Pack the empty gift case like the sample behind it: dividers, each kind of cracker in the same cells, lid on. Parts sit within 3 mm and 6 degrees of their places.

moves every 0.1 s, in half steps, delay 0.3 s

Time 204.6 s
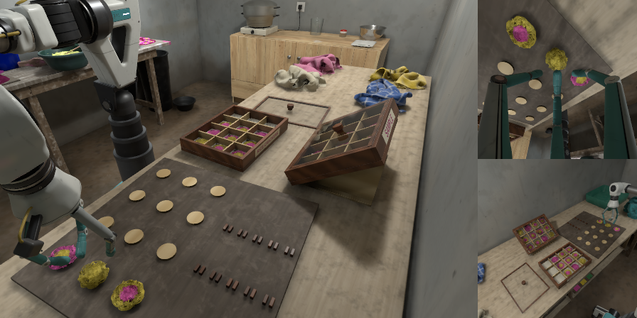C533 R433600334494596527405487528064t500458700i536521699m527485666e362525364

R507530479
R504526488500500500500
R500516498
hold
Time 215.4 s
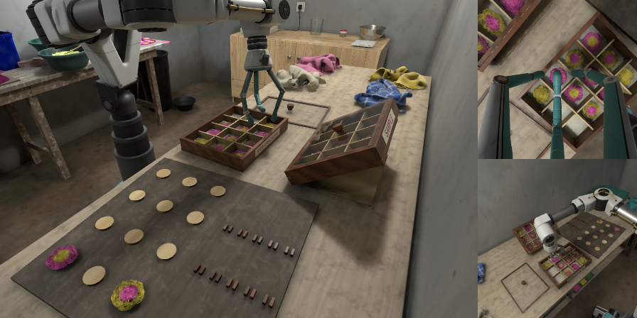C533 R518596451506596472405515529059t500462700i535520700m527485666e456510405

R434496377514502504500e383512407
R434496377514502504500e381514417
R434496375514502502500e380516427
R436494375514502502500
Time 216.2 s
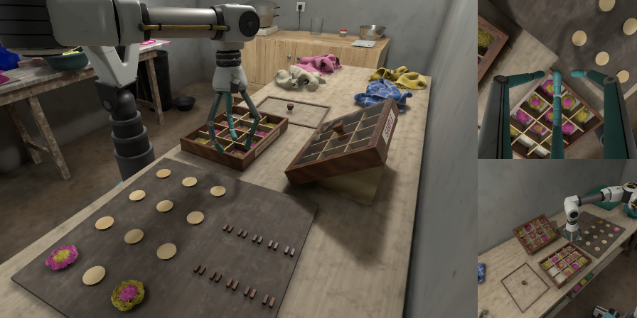C533 R496595410503599487405507532059t500462700i535520700m527485666e419513373

R436494375514502502500
R436494375512502502500e410516482
R434494375512502502500e419512488
R434494373512500504500e432512492
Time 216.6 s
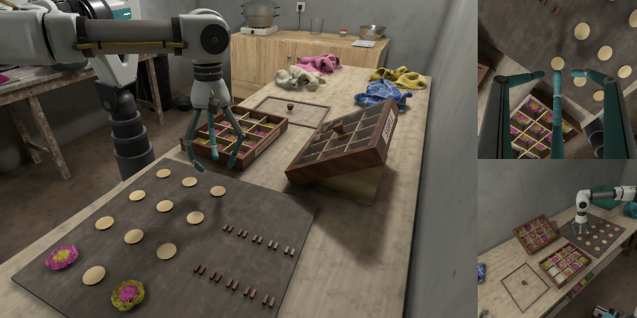C533 R486595390501600496405502533059t500462700i535520700m527485666e400517366

R434494373514500504500e442512495
R434496375514500504500e454512497
R436496375514502502500e464508499
R434496375512502502500
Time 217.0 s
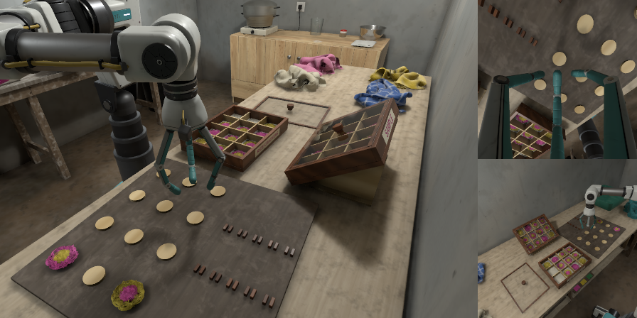C533 R475594369500600503406498533059t500462700i535520700m527485666e386519364

R436496375512502502500
R434498375512500502500
R440506386512500502500
R448518401510500503500
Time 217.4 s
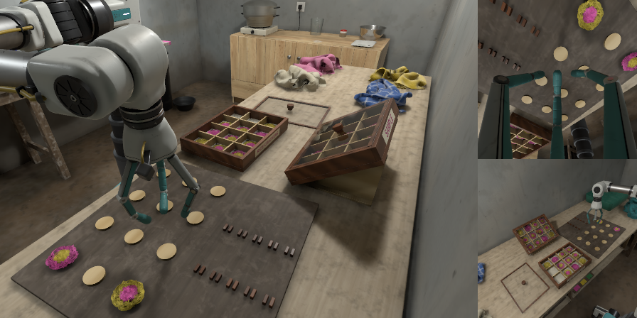C533 R465594349498599512406494534059t500462700i535520700m527485666e379521363

R466530434506500503500
R481536467
R492528489
hold
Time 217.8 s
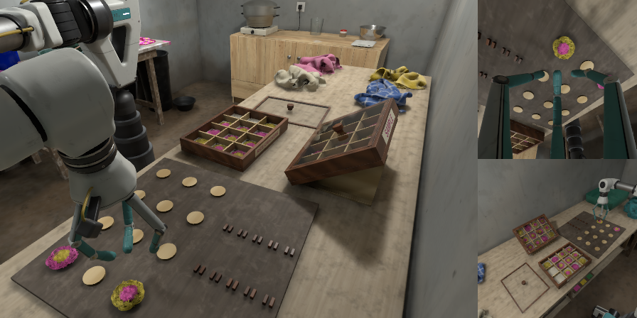C533 R455595330497598519406490533059t500462700i535520700m527485666e380522363

hold
hold
hold
hold
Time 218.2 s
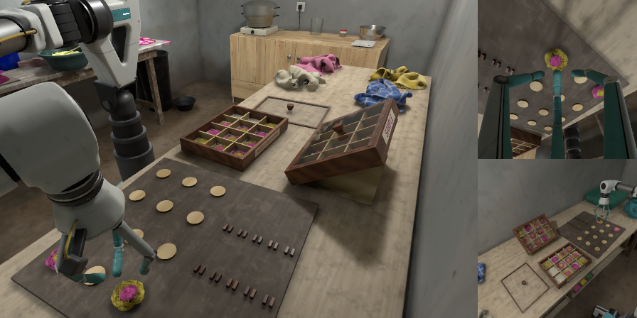C533 R452601325496598521406489533059t500462700i535520700m527485666e382524363

hold
R499496506
hold
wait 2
Rt500495500i502502500
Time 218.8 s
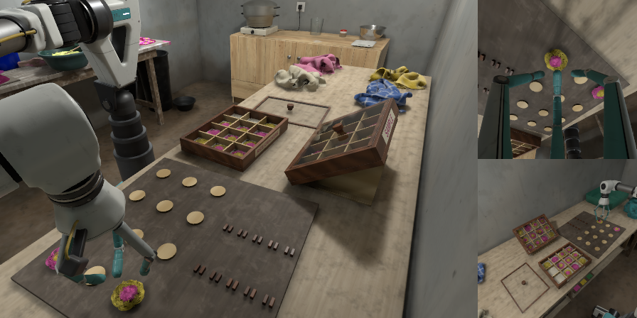C533 R452601325496598520406489533059t500462700i535520700m527485666e382524363

hold
hold
hold
hold
hold
